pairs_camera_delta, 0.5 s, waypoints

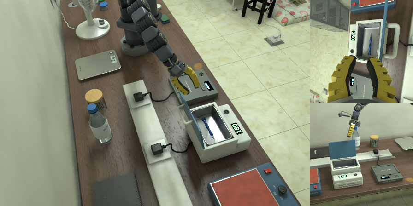R 109 -53 782, 60 69 40, -80 54 27, 22. Camera 854, -8 -64 -76

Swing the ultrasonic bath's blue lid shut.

position x=-59 y=+67 z=+1 rotation rx=+1.9 ry=+15.2 rz=-11.3 grip=-2
